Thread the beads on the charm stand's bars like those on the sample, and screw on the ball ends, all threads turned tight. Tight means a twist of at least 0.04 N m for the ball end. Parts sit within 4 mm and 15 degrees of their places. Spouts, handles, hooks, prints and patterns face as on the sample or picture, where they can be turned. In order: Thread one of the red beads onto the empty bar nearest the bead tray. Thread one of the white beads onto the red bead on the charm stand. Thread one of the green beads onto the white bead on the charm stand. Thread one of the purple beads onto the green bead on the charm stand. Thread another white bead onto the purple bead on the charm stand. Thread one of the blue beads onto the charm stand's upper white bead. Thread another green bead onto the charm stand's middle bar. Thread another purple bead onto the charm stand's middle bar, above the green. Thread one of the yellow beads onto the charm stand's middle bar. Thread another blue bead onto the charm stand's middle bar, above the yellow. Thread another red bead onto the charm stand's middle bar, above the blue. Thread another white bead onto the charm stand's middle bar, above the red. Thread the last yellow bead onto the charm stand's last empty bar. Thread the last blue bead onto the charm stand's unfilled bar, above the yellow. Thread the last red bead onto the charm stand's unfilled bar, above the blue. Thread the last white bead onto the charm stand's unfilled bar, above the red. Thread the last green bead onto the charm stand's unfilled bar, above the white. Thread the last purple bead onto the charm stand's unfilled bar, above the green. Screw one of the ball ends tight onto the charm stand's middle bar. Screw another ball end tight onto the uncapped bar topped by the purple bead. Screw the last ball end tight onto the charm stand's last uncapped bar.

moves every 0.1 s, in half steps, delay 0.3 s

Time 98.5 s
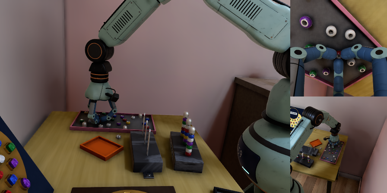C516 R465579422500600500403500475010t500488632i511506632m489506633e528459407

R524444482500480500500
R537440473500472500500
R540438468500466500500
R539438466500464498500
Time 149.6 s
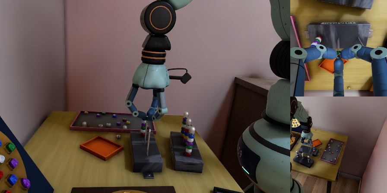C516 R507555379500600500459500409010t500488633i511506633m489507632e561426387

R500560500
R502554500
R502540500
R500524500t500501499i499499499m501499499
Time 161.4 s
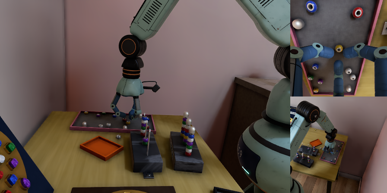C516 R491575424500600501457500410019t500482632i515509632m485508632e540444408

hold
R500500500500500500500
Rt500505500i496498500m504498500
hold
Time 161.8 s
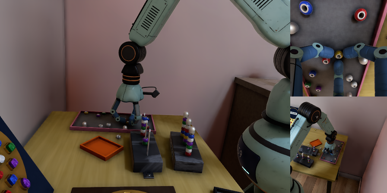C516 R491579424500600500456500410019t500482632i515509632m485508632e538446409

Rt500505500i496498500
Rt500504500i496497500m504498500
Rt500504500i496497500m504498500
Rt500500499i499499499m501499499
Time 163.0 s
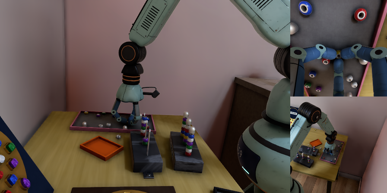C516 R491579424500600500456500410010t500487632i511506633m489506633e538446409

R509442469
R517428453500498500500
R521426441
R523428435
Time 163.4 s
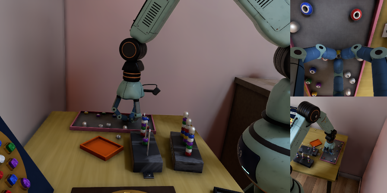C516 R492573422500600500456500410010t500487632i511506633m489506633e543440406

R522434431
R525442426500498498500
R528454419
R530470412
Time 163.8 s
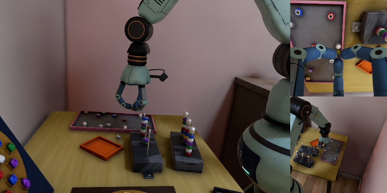C516 R497556407499600500457500410010t500487632i511506633m489506633e555429397

R530486412500498498500
R527498417
R522510437498498500500
R512516464
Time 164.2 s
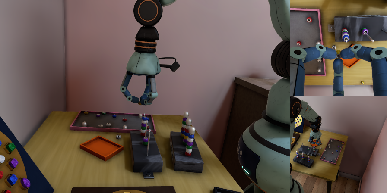C516 R503549391500600501458501409010t500487632i511506633m489506633e564424390

R504512485
R501504496
hold
hold
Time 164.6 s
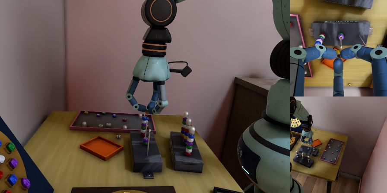C516 R507551379500600501459500409010t500487632i511506633m489506633e564424388

R500508500
R498518499
R498520499
R500518500
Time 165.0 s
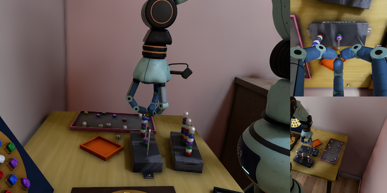C516 R507551379500600500459500409010t500487632i511506633m489506633e564424388

R502522500
R500530500
R500544500
R500552500
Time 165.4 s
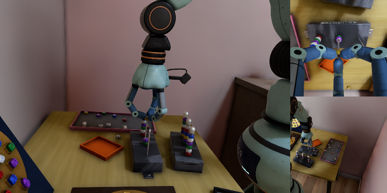C516 R507555379500600500459500409010t500487632i511506633m489506633e560426387

R502544500
R502528500i499499499
R500512500t500501500m501500500
Rt500499500i501501500m499501500
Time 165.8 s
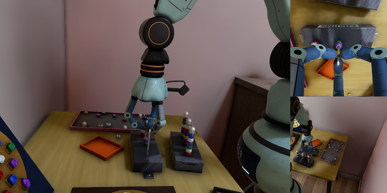C516 R507565379500600500459500409010t500487632i511506633m488506633e553431386

Rt500496500i503502500m497502500
Rt500495500i504502500m496502500
Ri504502500m497502500
hold
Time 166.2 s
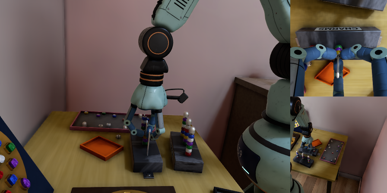C516 R507567379500600500459500409010t500487632i511506632m488506633e552431386

hold
hold
hold
R500480500
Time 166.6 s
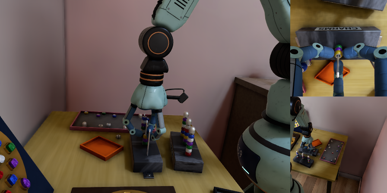C516 R507567379500600500459500409019t500482632i515509632m485508633e552431386

R500456500
R500436502
R501426504500500498500
R500442518499500496500
R501468539499498494500
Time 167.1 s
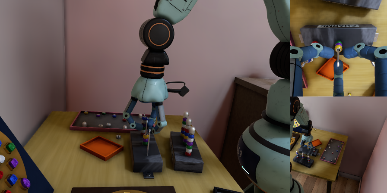C516 R507559379500600500459500409019t500482632i515509632m485509633e558427387

R500490566498496490500
R500504586497494488500
R501518597499492488500
R501528597499492488500
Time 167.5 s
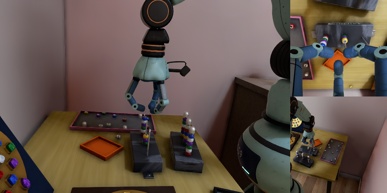C516 R507550387504600499461500408019t500482632i515509632m485509633e563424390

R502536594499494486500
R502542592499494486500
R501548588497494488500
R503552588497494488500
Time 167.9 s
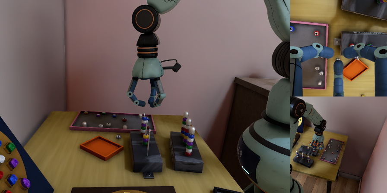C516 R508557411515599497466502406019t500482632i515509632m485509633e556429399

R502552584499492488500
R500550578500492490500
R502542557498496492500
R502532534
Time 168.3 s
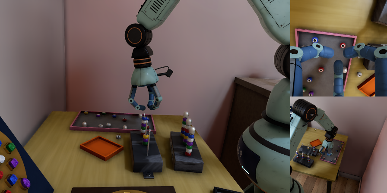C516 R508567427523597495471502404019t500482632i515509632m485509633e545439410

R501518514501498498500
hold
hold
hold
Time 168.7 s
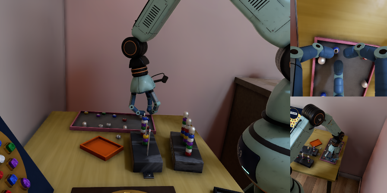C516 R509574436527596494473502404019t500482632i515509632m485509633e540446416

R499512502
R497524503
R499526502
R498520500
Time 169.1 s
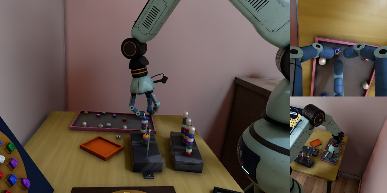C516 R509575436528596495473503404019t500482632i515509632m485509633e540447416

R500512500
hold
hold
Rt500505500i496498500m505498500
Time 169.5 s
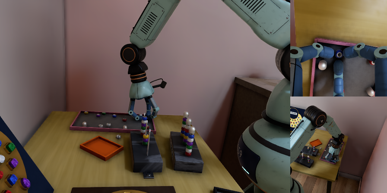C516 R508579437528596495473503404019t500482632i515509632m485509633e537450417

hold
Rt500505500i496498500m505498500
Rt500504500i496498500m505497500
Rt500504500i496498500m504497500
Rt500500499i498499499m502499499
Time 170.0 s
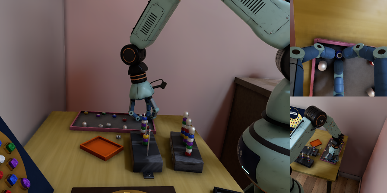C516 R508579437528596495473503404011t500487632i512507633m489507633e537450417

Rt500501498m502499497
Ri498499497
R500500500t500501499m501499498
hold
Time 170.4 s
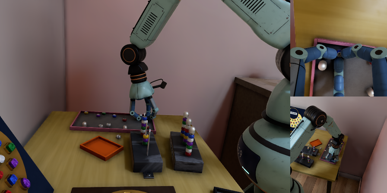C516 R508579437528596495473503404009t500487633i512507634m490506634e538450417

hold
R500480490500502502500
R500458475501502504500
R500444451502504508500
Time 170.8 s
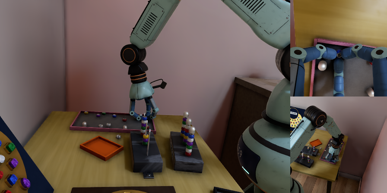C516 R508579437528596495473503404010t500487633i512507633m490506632e538450417

R499438428503506512500
R498434416503506512500
R499436412503506512500
R499438410503508512500
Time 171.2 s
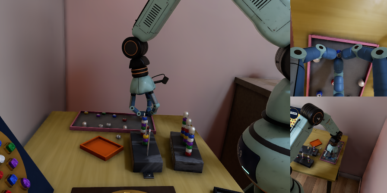C516 R508570429523597496471503404010t500487633i512507632m490506632e545439409

R499442410503508512500
R498450406501506514500i498498499m501500500
R498460400501506514500
R500476397501508512500
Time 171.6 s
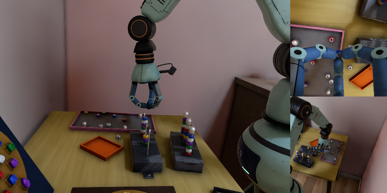C516 R508556409513599498465503406010t500487633i512507632m490506632e557428397

R499492402500506510500i498499499m502499499
R499508426500504508500t500501500
R500516457499504506500t500504501i497499501m504498500
R498512482i497498501m504498501
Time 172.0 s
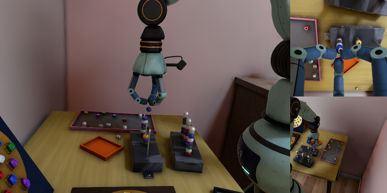C516 R507549388503600500460501408008t500488632i510505632m490506632e565424390

Rt500504501i497498501m504498501
R500500500t500505500i496498500m504497500
R500500500t500502499i498499499m502498499
Rt500503498i497498498m503498497
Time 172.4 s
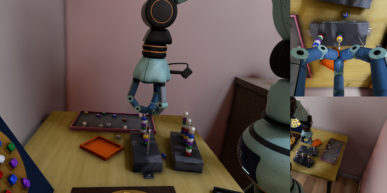C516 R507551379500600500459500409001t500491633i508504633m493504633e564424388

R500500500502498500500i496498498m504497497
R501494504505486503500t500503498i496498498
R503488505510474506500
R504484507512468505500
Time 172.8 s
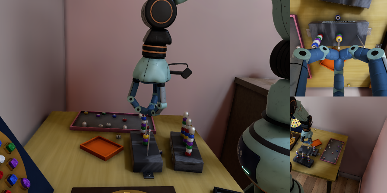C516 R507551379500600500459500409000t500492634i507504633m494504634e564424388

R504486507513468503500
R504490507513468503500
R504492507513466503500
R504494507515468503500
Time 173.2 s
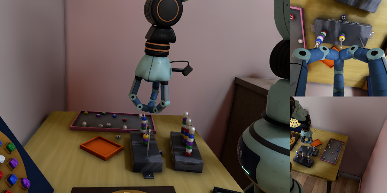C516 R507548381496600507477505403000t500492634i507504634m494504634e568422387

R504494507515468503500
R504496507515468503500
R504498507515468501500
R504500507516468498500
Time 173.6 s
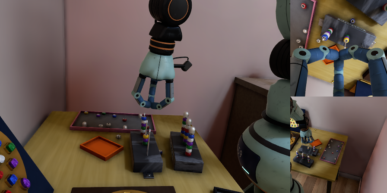C516 R508547383491598516501516401000t500492634i507504634m494504634e571421386

R504500507516468498500
R504502507516468498500
R504502509518470498500
R504502507518470498500
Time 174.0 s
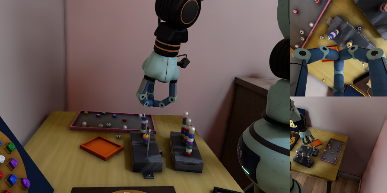C516 R509546384486596524525527407000t500492634i507504634m494504634e572421386

R504502507517470496500
R504502507517470496500
R504502507519470495500
R504502509519470495500
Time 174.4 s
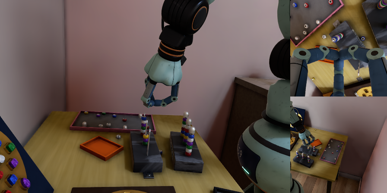C516 R509546386481593533546538420000t500492634i507504634m494504634e572421385

R504502507519470493500
R504502507519472493500
R504502507519472493500
R504502507520472491500
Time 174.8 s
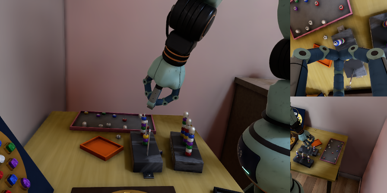C516 R510547389476588541564546439000t500492634i507504634m494504634e571421383

R504502507522472490500
R504502509522474490500
R504502507520474491500
R504502507520474489500
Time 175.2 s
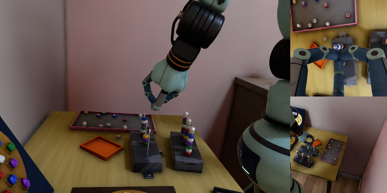C516 R511547390472583548578549461000t500492634i507504634m494504634e569422381

R504502507522476489500
R504502507522476489500
R504502507520478489500
R501502506513488495500
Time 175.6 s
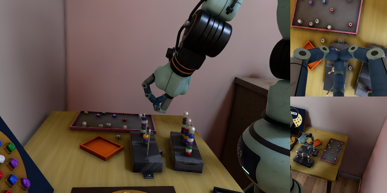C516 R512547392468577555587546485000t500492634i507504634m494504634e567423379

hold
R500500500500498500500
hold
hold
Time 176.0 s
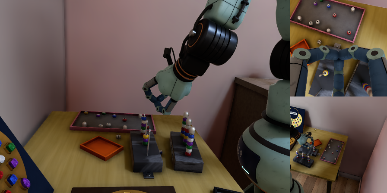C516 R512547394466572560591542502000t500492634i507504634m494504634e565425377

Ri497499498m503498498
Rt500489507i507505506m493504506
Rt500458515i533519516m462522516
Rt500424507i568539508m435537510
Rt500414489i573542495m422545491
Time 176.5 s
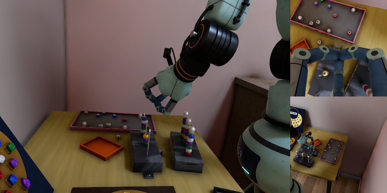C516 R512547394465572560591542503000t500492634i507504634m494504634e565424378

Rt500443484i554531485m447530485
Rt500471485i529517484m471517484
Rt500488491i517510487m485509488
Rt500492494i510506492
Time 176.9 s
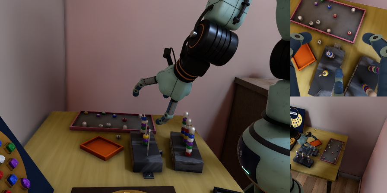C516 R512547394465572560591542503142t500411640i572541645m427542644e565424378

hold
R500502500
R499514502
R496526507
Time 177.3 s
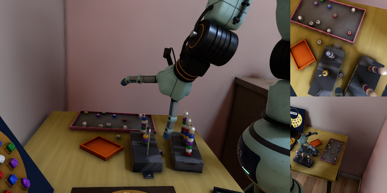C516 R512547394465572560591542503142t500392628i594554630m406555630e565424378

R494534510
R497536511500502500500
R498532507
R497528503
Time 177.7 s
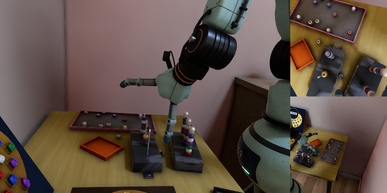C516 R511551395465572560591542502142t500391627i595555629m405555629e561427376

R498524500
R498520500
R498512500
hold
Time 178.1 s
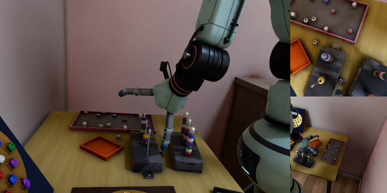C516 R511558396466572560591541502142t500391627i595555629m405555629e554431374

hold
hold
hold
R498504500
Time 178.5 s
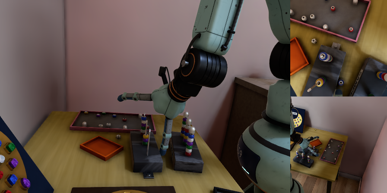C516 R510560396466572560591542502142t500391627i595555629m405555629e553432373

R499508502
R499508502
R498504500
hold
hold
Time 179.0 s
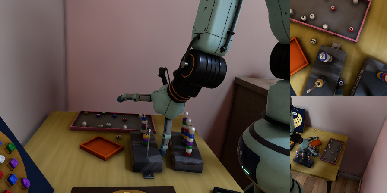C516 R510561397466572560591542502142t500391627i595555629m405555629e552433373

R500500508
R497502515
R496500519
R497500521
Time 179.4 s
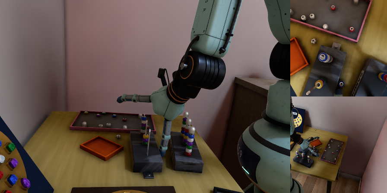C516 R510562397466572560591542502142t500391627i595555629m405555629e551433374

R498500519
R498500517
R498500511
hold
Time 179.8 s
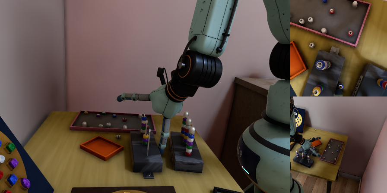C516 R509562401466572560591541502142t500391627i595555629m405555629e551433376

hold
R499500502
R499500506500498500500
R498500511
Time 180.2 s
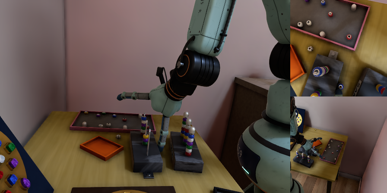C516 R509562403466572560591542502142t500391627i595555629m405555629e551433377

R498500517
R498500517
R498500517
hold
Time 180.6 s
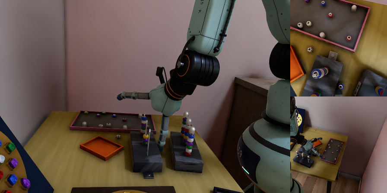C516 R509562405465572560591542503142t500391627i595555629m405555629e551433378

hold
hold
R500500502
R499500506
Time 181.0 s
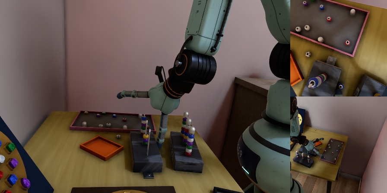C516 R508562407465572560591542503142t500391627i595555629m405555629e551433379

R499498513
R498500517
R498500517
R497500515
R498500511
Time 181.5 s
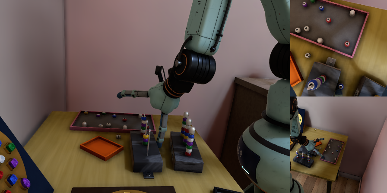C516 R508562409465572560591542503142t500391627i595555629m405555629e551433381

hold
hold
hold
R500500502
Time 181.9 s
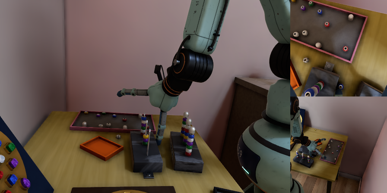C516 R508562412465572560591542503142t500391627i595555629m405555629e550433382

R499500506
R499500513500502500500
R498500517
R496500519
R497500515
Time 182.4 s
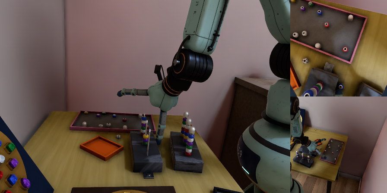C516 R508562413465572560591542503142t500391627i595555629m405555629e550433383

R498500511
hold
R500500500
hold
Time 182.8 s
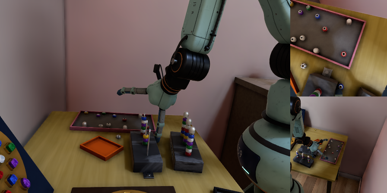C516 R507562416466572560591542502142t500391627i595555629m405555629e550433385

hold
R499500502
R499500506
R499500513
